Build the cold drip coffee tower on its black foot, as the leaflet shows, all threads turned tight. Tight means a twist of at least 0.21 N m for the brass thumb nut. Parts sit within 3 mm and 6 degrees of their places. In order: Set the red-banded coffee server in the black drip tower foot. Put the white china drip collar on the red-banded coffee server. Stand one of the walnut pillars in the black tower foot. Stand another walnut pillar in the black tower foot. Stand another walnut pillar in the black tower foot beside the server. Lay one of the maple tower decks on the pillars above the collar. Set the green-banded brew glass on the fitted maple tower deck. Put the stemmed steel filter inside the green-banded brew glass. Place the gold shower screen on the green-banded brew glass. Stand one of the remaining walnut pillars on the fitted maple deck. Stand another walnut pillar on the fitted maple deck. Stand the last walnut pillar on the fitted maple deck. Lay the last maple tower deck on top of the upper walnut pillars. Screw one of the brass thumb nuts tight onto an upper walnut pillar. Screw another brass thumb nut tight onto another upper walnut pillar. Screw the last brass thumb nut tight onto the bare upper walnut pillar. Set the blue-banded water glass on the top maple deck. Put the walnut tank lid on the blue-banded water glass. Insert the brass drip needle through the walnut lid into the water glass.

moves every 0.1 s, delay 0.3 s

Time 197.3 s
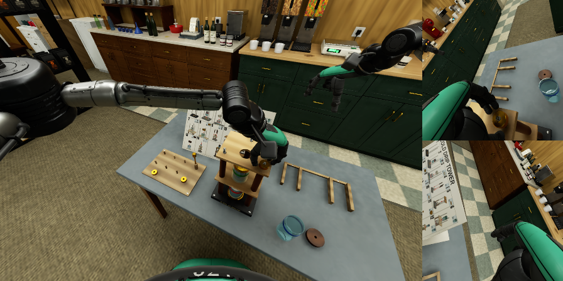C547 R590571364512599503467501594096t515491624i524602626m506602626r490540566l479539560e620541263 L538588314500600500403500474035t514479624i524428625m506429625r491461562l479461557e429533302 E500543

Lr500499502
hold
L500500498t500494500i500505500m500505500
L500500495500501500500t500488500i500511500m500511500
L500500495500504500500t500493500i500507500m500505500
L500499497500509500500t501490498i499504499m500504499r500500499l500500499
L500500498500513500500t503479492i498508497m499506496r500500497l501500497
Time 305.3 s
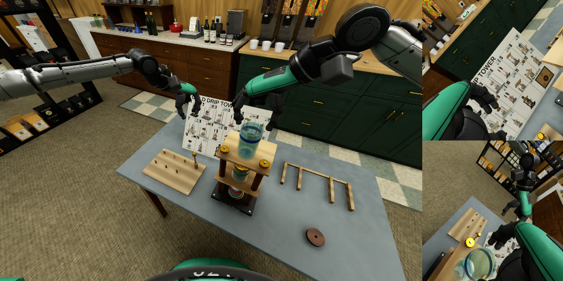C547 R525559323501600502410500543061t515508625i524584626m506584626r490542557l478541552e614543273 L481583365501600501428501431036t515479624i524427625m506428626r490460566l478461559e401531290 E500543

R538514476500499500500r500500504l500500502
R540526475500499500500r500500502
R538531476499498500500r500500502
R536532478l501500502
R536532478499499500500r500500501
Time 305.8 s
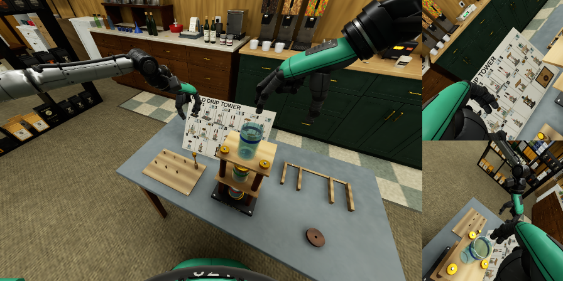C547 R539551315501600502409500542085t515497625i524596626m506596626r490541564l478539556e622538260 L481584365501600501428501431036t515479624i524427625m506428626r490460566l478461559e401531289 E500543

R537532477
R537531477500499500500l500500501e494480445
R537531477
R537532478499499500500
R536534479499498500500
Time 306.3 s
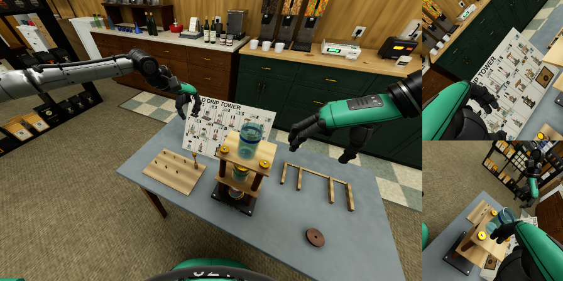C547 R559569303500600500408500540084t515497625i524596626m506597626r490540566l479539559e627529225 L481584365501600501428501431036t515479624i524427625m506428626r490460566l478461559e401531290 E500543

R534536480
R529539482
R525543484
R520547487
R516550490500499499500
